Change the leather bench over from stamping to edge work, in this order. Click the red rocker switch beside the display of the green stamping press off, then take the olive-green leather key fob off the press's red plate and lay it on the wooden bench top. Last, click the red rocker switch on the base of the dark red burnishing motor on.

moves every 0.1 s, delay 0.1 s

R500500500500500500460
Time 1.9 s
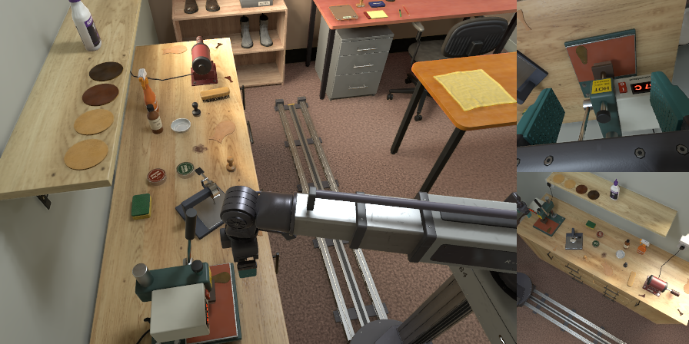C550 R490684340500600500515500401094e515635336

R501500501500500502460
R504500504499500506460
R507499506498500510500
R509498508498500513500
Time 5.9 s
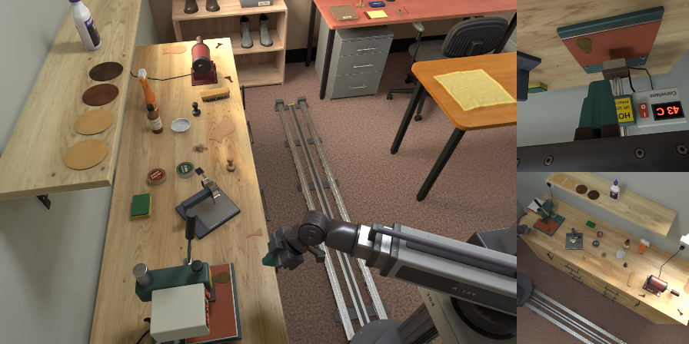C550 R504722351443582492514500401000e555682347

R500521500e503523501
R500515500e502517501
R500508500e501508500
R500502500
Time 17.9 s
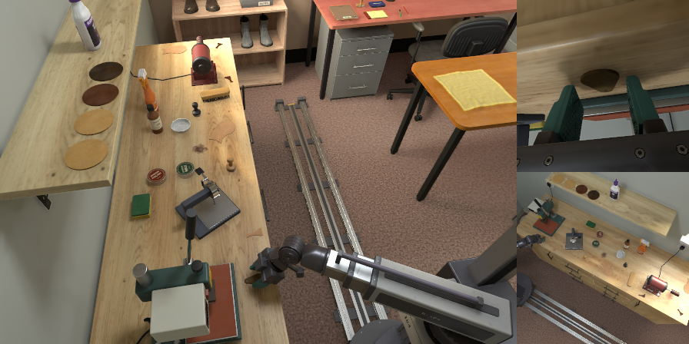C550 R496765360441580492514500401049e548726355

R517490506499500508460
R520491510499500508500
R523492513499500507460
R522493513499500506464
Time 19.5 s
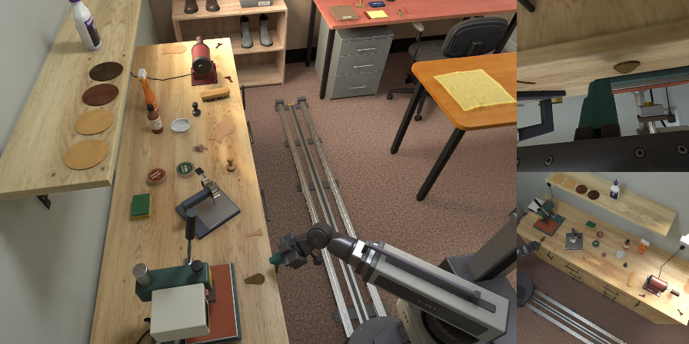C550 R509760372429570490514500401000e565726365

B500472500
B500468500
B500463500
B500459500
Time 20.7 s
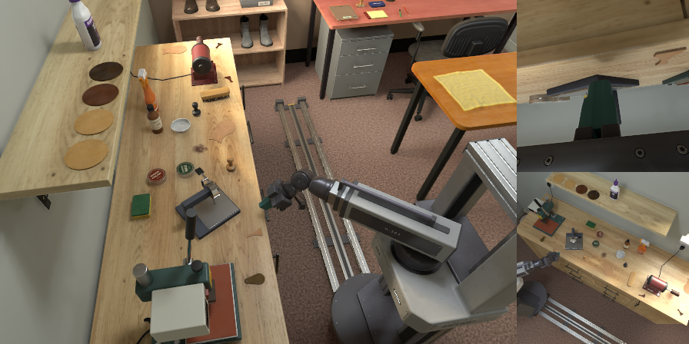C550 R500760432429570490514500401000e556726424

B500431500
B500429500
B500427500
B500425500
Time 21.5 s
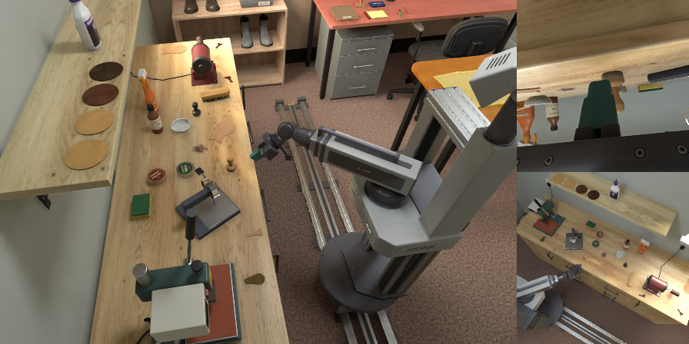C550 R491760494429570490514500401000e547726486

B500424500
B500424501
B500424501
B500425500
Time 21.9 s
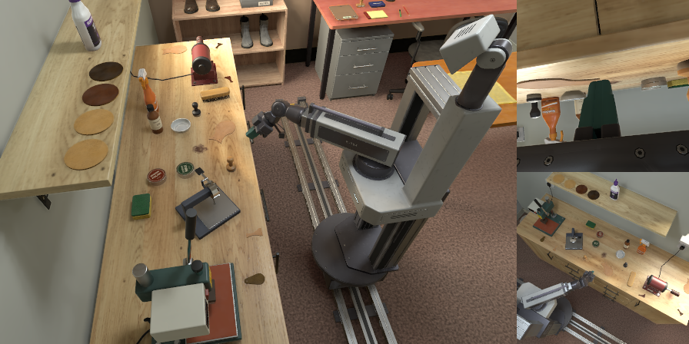C550 R486760526429570490515500401000e542726518

B500427500
B500427500
B500429500
B500431500
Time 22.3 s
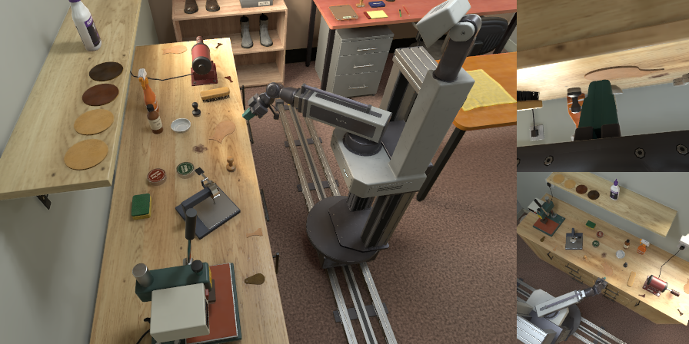C550 R481760557429570490515500401000e537726549

B500435500
B500437500
B500440500
B500443500
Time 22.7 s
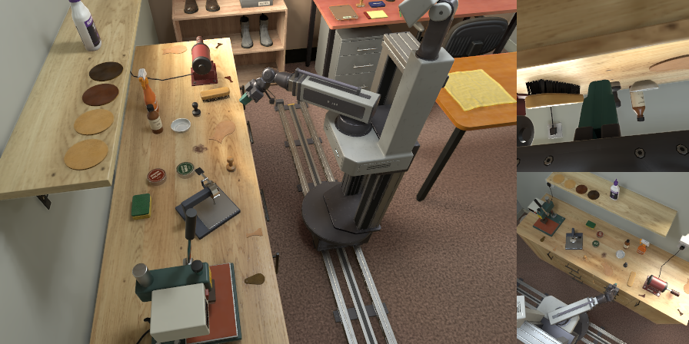C550 R477760583429570490515500401000e533726576

B500446500
B500450500
B500453500
B500457500
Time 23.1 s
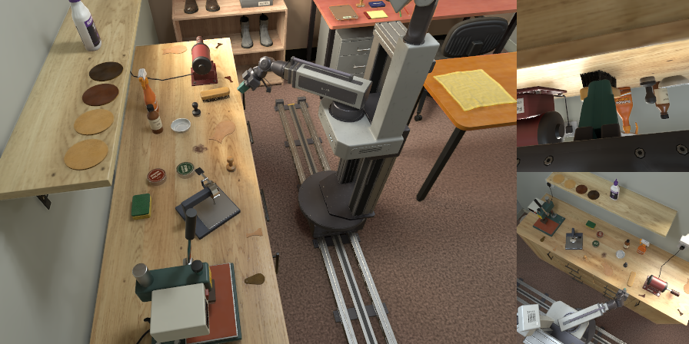C550 R474760605429570490515500401000e530726597

B500462500
B499466500
B499470500
B500475500
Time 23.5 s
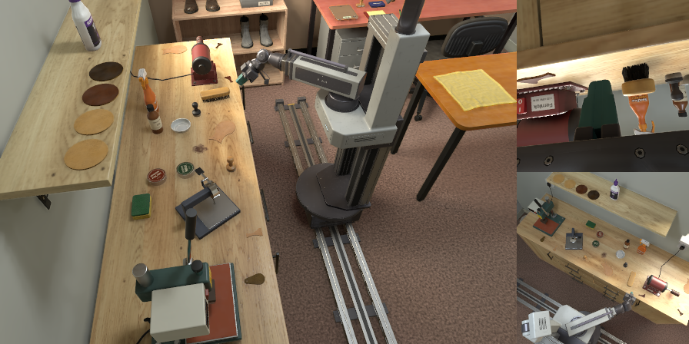C550 R472760620429570490515500401000e528726612

B501479500
B500484500
B500489500
B500494500
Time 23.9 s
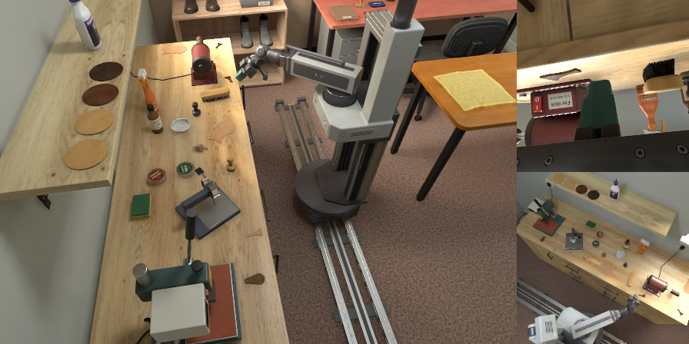C550 R471760627429570490515500401000e527726619

hold
hold
hold
hold
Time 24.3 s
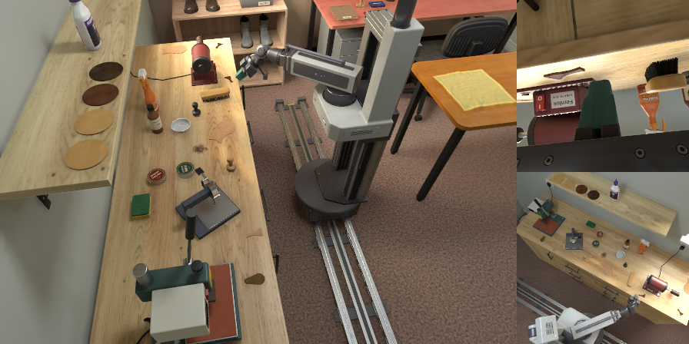C550 R471760627429570490515500401000e527726619

hold
R494500508
R488501518
R482502528500500499500
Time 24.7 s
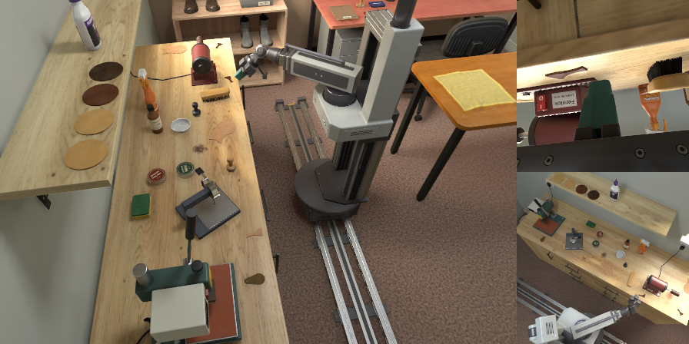C550 R469760631429570490515500401000e524726623

R478502533500500498500
R473502539
R471502542501500498500
R473503541
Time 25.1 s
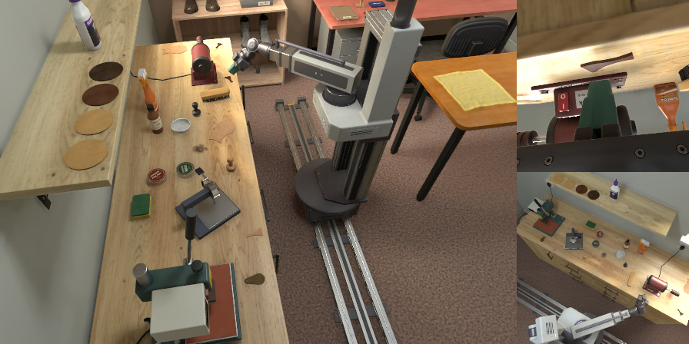C550 R458761646431572490515500401000e512726637

R475502537500501498500
R477501529
R478501519501500499500
R481501509
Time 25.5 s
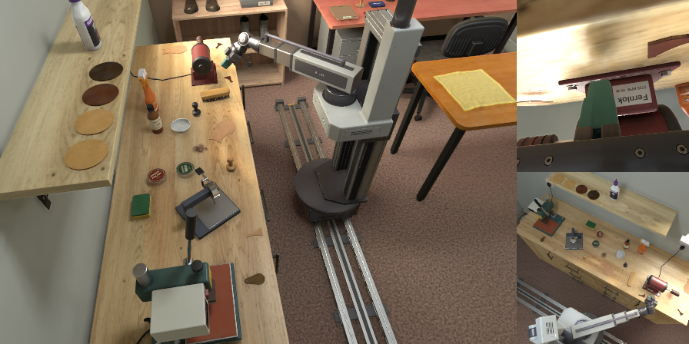C550 R449761659433573490515500401000e501726649

R483500502
R486500498
R489500497
R493500499
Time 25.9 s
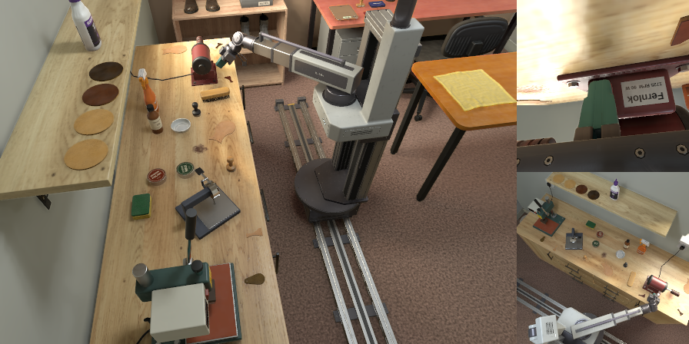C550 R443761659433573491515501401000e496726649

hold
hold
hold
R507501501
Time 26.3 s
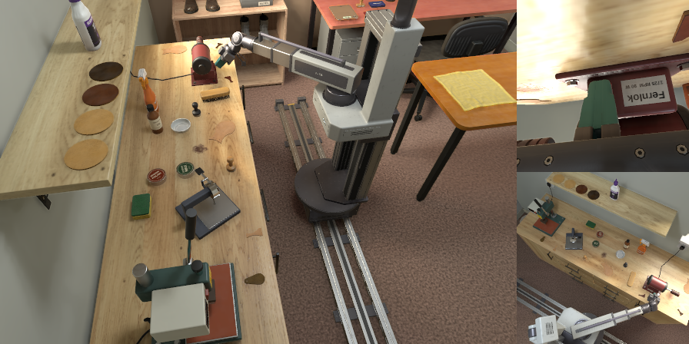C550 R442761659433573491515501401000e495726649

R517501502499500500540
R528499504499500501540
R533498505500500502540
R535497505500500503540
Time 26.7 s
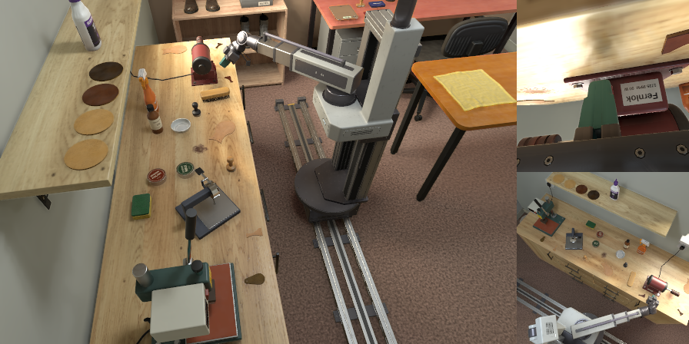C550 R452761660432572490515500401000e505726650

R535497505500500503540
R529497505499500502540
R522498503499500501540
R512499502500500501540
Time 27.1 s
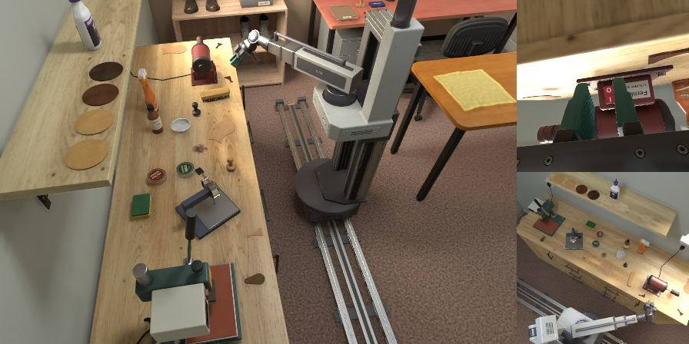C550 R464760662429570489515500401033e517726650

R504500501500500500540
R500500500500500500540
R499500500500500500540
R500500500500500500534
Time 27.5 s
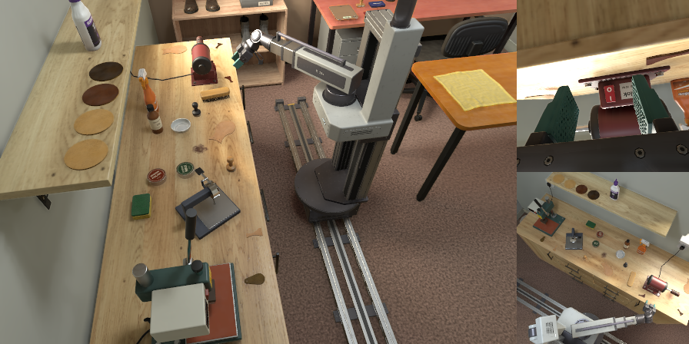C550 R466759662429570489515500401069e518726650

hold
hold
hold
hold
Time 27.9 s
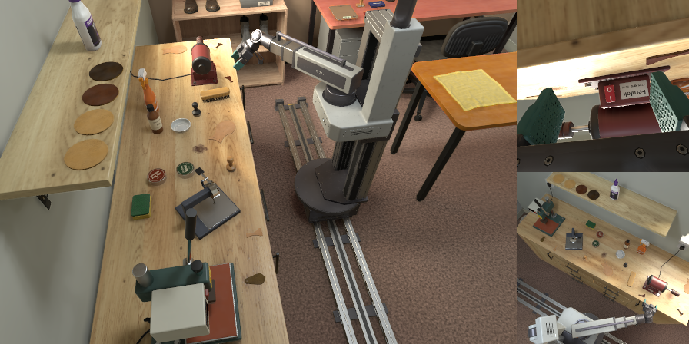C550 R466760662429570489515500401094e518726650

hold
hold
hold
hold
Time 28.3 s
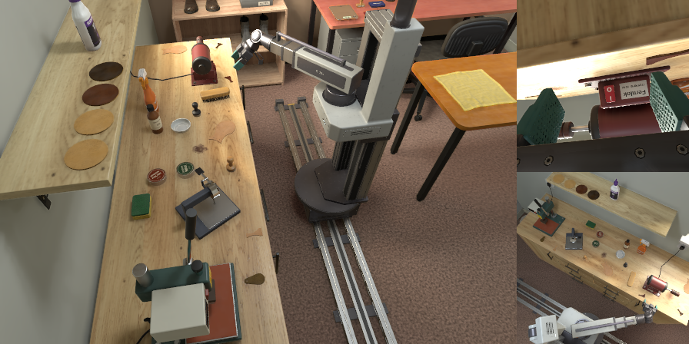C550 R466760662429570489515500401094e518726650

hold
hold
hold
hold
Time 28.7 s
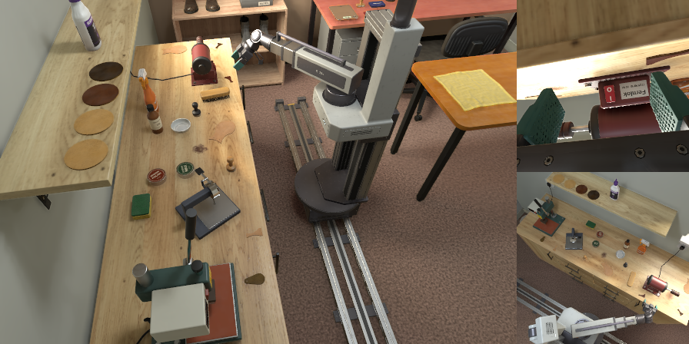C550 R466760662429570489515500401094e518726650

hold
hold
hold
hold
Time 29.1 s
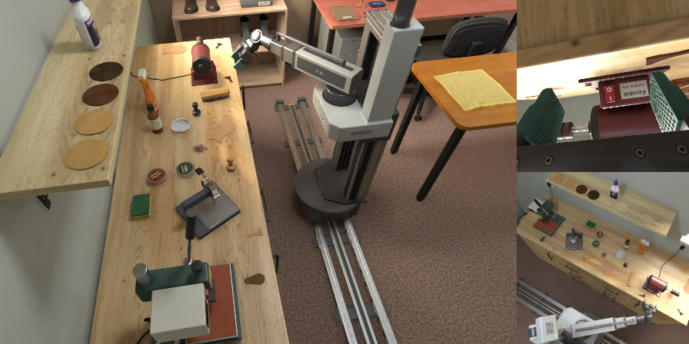C550 R466760662429570489515500401094e518726650

hold
hold
hold
hold
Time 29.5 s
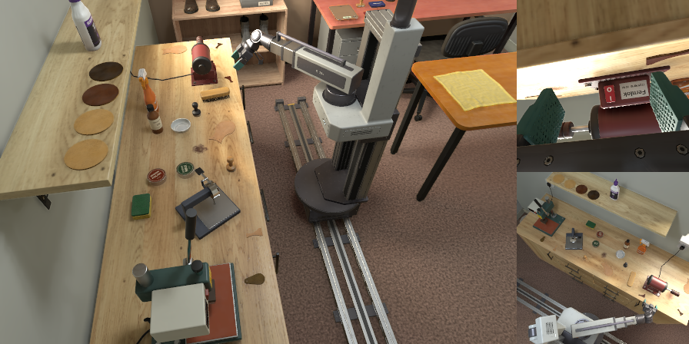C550 R466760662429570489515500401094e518726650

hold
hold
hold
hold
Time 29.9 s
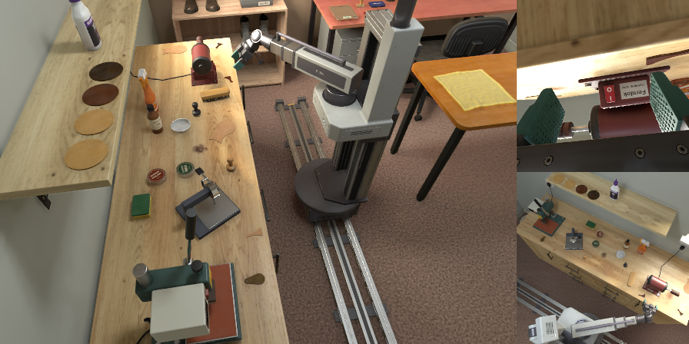C550 R466760662429570489515500401094e518726650

hold
hold
hold
hold
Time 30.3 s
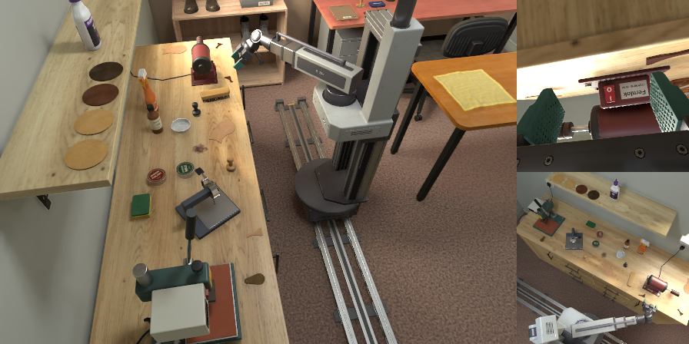C550 R466760662429570489515500401094e518726650

hold
hold
hold
hold
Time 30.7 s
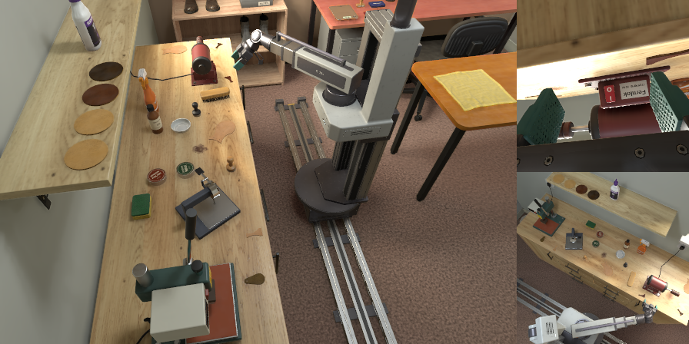C550 R466760662429570489515500401094e518726650

hold
hold
hold
hold
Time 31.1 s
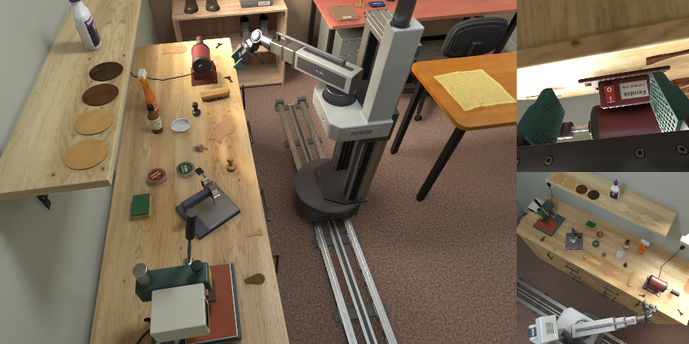C550 R466760662429570489515500401094e518726650

hold
hold
hold
hold
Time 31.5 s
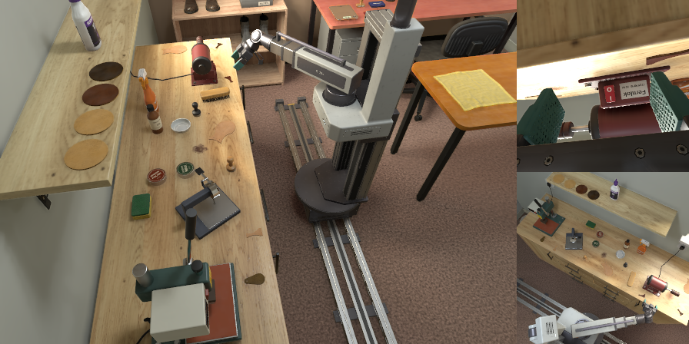C550 R466760662429570489515500401094e518726650

done
